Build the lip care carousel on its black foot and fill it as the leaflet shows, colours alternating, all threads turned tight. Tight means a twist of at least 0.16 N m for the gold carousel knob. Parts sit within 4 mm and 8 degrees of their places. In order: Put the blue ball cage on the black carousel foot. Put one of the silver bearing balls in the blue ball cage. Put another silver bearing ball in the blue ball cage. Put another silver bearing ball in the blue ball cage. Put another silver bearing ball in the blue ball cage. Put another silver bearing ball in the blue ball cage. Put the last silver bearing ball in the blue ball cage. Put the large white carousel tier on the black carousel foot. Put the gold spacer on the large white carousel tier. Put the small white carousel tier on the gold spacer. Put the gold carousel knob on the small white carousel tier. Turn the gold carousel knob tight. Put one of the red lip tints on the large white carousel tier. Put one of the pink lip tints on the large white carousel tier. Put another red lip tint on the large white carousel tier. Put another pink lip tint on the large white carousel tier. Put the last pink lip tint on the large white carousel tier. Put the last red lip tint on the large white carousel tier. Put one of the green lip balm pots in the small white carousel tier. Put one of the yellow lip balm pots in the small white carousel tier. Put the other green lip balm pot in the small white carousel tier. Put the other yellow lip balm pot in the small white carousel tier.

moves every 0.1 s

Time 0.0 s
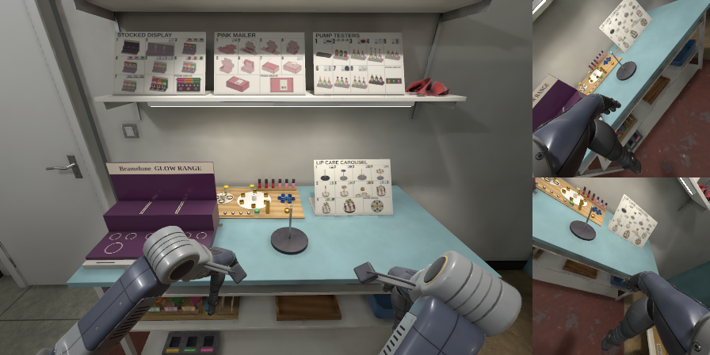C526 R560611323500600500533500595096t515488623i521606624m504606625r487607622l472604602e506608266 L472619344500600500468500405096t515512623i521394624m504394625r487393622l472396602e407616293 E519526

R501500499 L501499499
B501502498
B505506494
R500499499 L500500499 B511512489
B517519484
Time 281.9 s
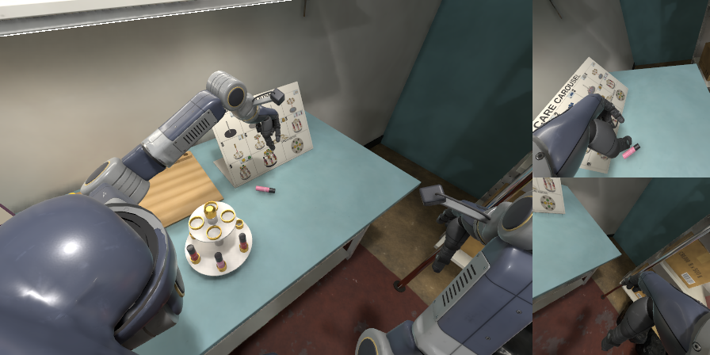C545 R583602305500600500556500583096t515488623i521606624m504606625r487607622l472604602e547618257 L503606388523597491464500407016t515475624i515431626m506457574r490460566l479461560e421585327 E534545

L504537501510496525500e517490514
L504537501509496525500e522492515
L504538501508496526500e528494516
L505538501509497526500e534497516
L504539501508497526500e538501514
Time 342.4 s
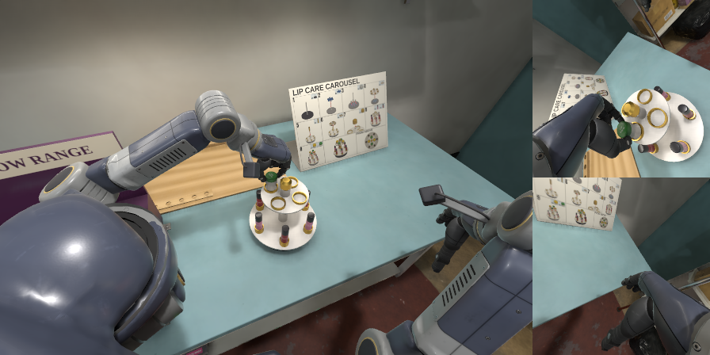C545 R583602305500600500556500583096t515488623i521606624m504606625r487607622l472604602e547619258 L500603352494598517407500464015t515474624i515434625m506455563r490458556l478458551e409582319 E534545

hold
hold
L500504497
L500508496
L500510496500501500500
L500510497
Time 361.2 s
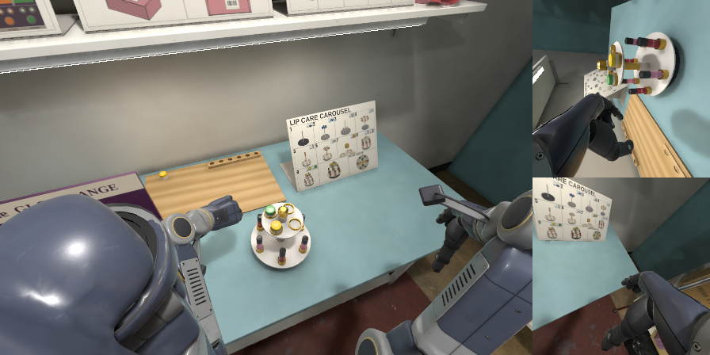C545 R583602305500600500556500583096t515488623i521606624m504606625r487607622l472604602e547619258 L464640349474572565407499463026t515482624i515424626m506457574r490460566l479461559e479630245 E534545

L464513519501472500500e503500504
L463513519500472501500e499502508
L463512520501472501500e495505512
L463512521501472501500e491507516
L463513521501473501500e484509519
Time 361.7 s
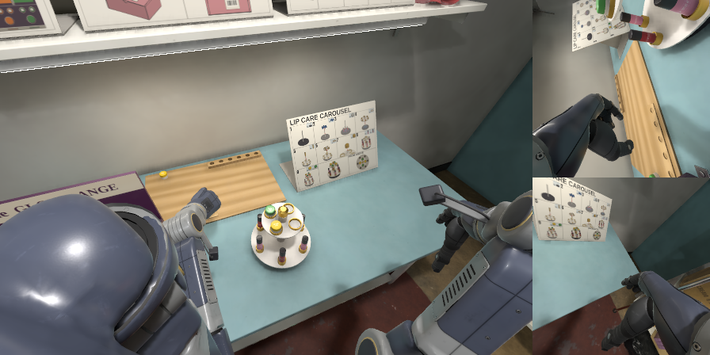C545 R583602305500600500556500583096t515488623i521606624m504606625r487607622l472604602e547619258 L444647359447571545435499424026t515482624i515424626m506457574r490460566l479461559e478632251 E534545

L463513521501473500500e471510521
L463513521500472500500
L463513522500472500500
L461513521501472501500
L461512520501472501500
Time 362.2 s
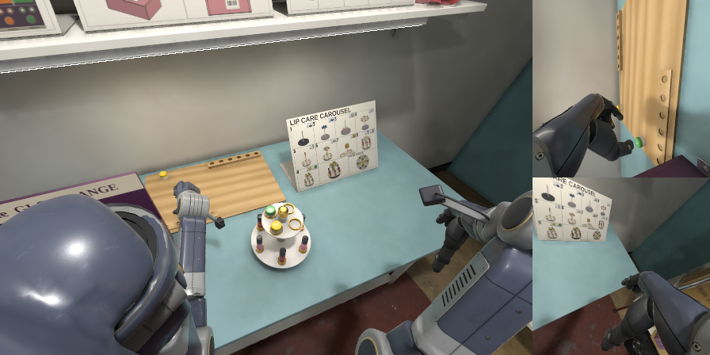C545 R583602305500600500556500583096t515488623i521606624m504606625r487607622l472604602e547619258 L421655370430571508487499401026t515482624i515424626m506457574r490460566l479461559e457636266 E534545

L461512519501472501500
L461512518501473501500
L462512515501473500500
L464512509501474500500
L468511504501476500500
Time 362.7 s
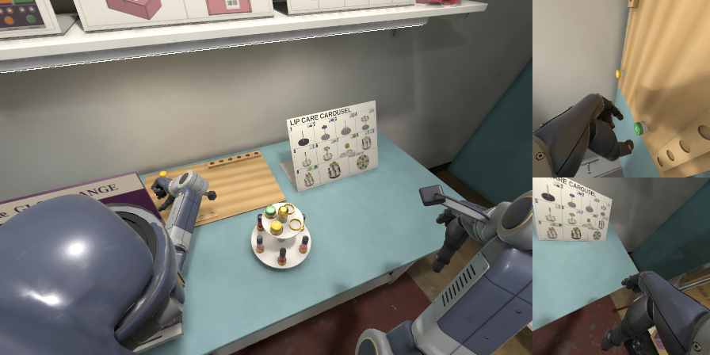C545 R583602305500600500556500583096t515488623i521606624m504606625r487607622l472604602e547619257 L401662377433570475534499406026t515482624i515424626m506457574r490460566l479461559e439630289 E534545

L475509500501481500500
L483507497500487500500
L491504496500493500500
L496501497500497500500
hold
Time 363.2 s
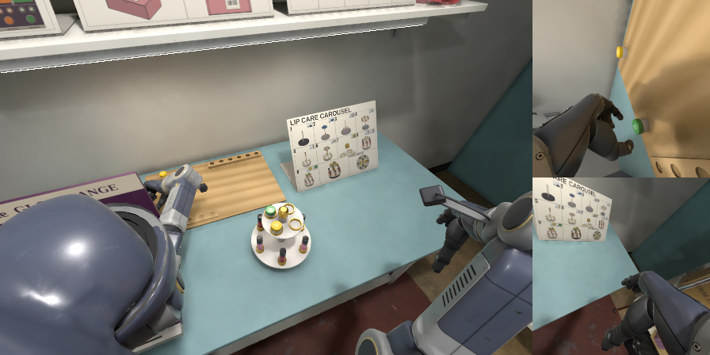C545 R583602305500600500556500583096t515488623i521606624m504606625r487607622l472604602e547619257 L391667377442570458558500419026t515482624i515424626m506457574r490460566l479461559e436626298 E534545

L500499499
hold
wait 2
L501507498501499500500
L501514498502499499500
L501517499e498499501
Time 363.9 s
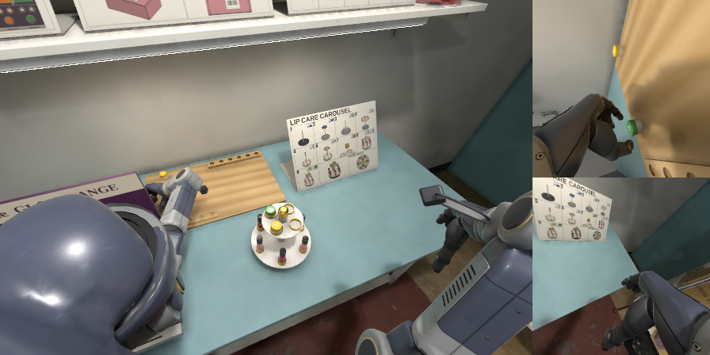C545 R583602305500600500556500583096t515488623i521606624m504606625r487607622l472604602e547619257 L391670377443571458559500419026t515482624i515424626m506457574r490460566l479461559e437626298 E534545

L500515499
L499509498
hold
hold
L501498499
Lt500496500i500505500
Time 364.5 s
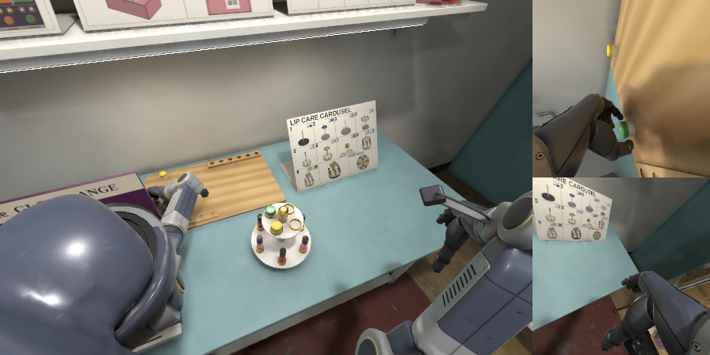C545 R583602305500600500556500583096t515488623i521606624m504606625r487607622l472604602e547619257 L391675377443571459559500419026t515482624i515424626m506457574r490460566l479461559e436625298 E534545

Lt500495500i500506500
Lt500495500i500506500
Lt500496500i500506500
Lt500496500i500506500
Lt500496500i500507500
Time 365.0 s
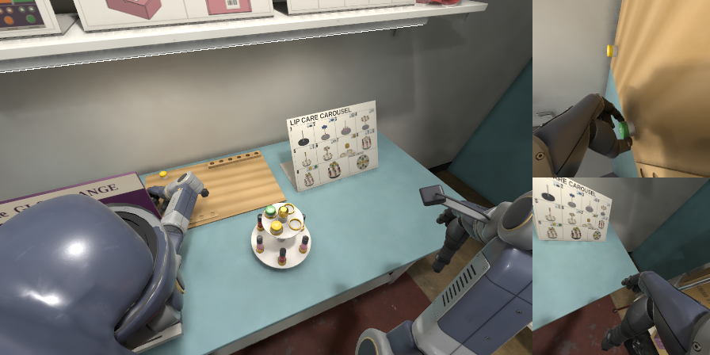C545 R583602305500600500556500583096t515488623i521606624m504606625r487607622l472604602e547619257 L391674377443571459559500419016t515476624i515432626m506457574r490460566l479461559e436625298 E534545

Lt500499500i500503499
Lt500494499i501507498m500500499r500500499
Lt501489497i502511496m500500497r500500497l500500497
Lt501486496i502513496l501500497
L500498498m500500497r500500497
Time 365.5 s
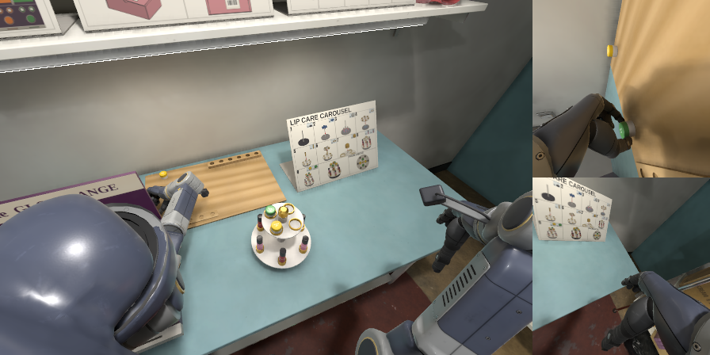C545 R583602305500600500556500583096t515488623i521606624m504606625r487607622l472604602e547619257 L391674377443571459559500419014t515475624i516435625m507457572r490460563l479461557e436625298 E534545

L500492498t501486497i501513497m500500497r500500497l501499498
L501483499500501500500m500500497l500500498
L503469498500504500500m500500497r500500497l500500498
L505457496500507500500m500500497r500500497l500500498
L513449493500511500500
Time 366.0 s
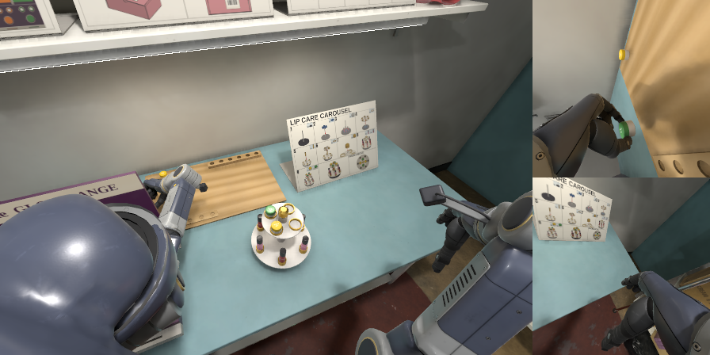C545 R583602305500600500556500583096t515488623i521606624m504606625r487607622l472604602e547619257 L393662376441571462554500416014t515475624i515435626m507456568r490460559l479460554e436627295 E534545

L523446489500514501500m500500497r500499498l500499498
L535451485500516501500
L544459482499518500500e510508480
L552470480499518500500i502514496m500499498r499499499l500499499e513509479
L557480478499518500500e518509478
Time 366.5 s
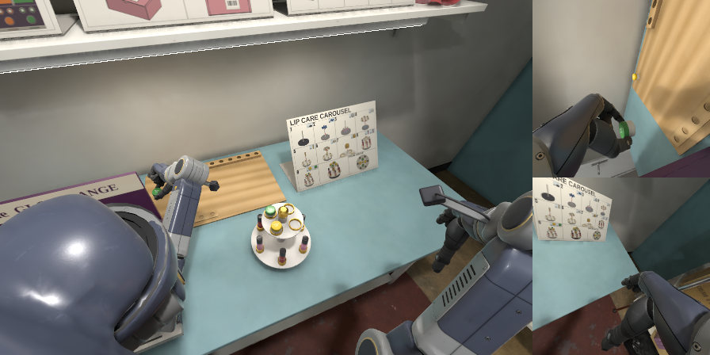C545 R583602305500600500556500583096t515488623i521606624m504606625r487607622l472604602e547619257 L412638370432571483525501403014t515475624i515435626m507456564r490459557l478459552e441632283 E534545

L560486477499518500500
L561489477500517500500m500499499r500499499l500499499
L562491476500517500500
L562492476499517500500
L562492476499517500500
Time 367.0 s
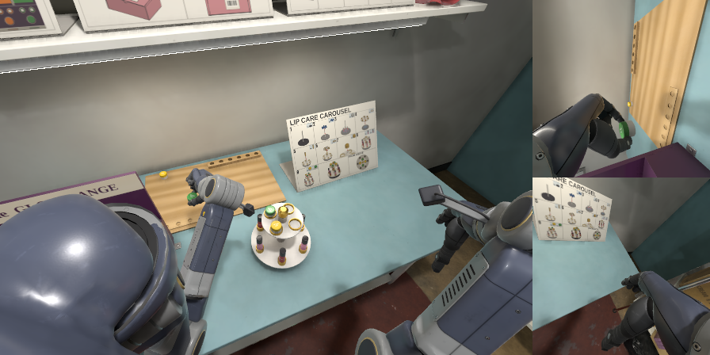C545 R583603305500600500556500583096t515488623i521606624m504606625r487607622l472604602e547619258 L445632358430571506492501400015t515475624i515435626m507455563r490458556l478458551e454636269 E534545

L562492477500517500500
L561492477500517500500
L561492476499517500500
L560492476499518500500e489499524
L560492477500518500500
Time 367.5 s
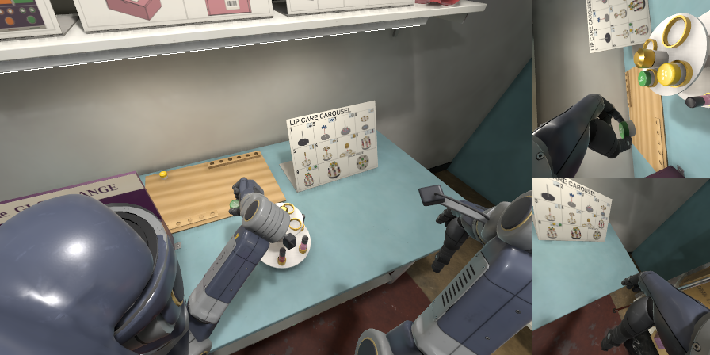C545 R583603305500600500556500583096t515488623i521606624m504606625r487607622l472604602e547619258 L479627347435571529459500409015t515475624i515435626m507455563r490458556l478458551e454636270 E534545

L560493477500517500500
L560493478499517499500
L558496481499518499500
L555501484499519500500
L543509493500517500500
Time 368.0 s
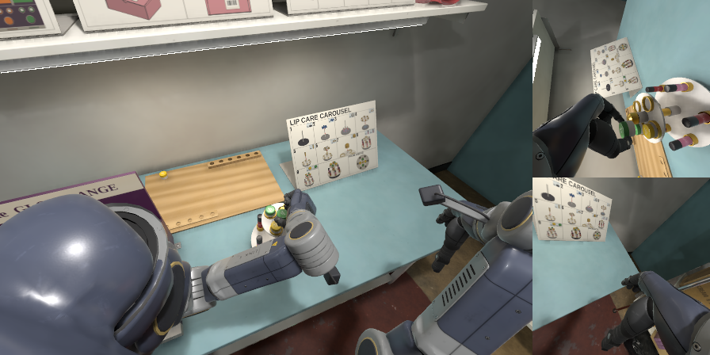C545 R583602305500600500556500583096t515488623i521606624m504606625r487607622l472604602e547619257 L508624337447571547434500425015t515475624i515435626m507455563r490458556l478458551e457632293 E534545

L528517502500515499500e495501496
L513520508500511499500e487504484
L502519510500507499500
L498512508
L498506504500502500500
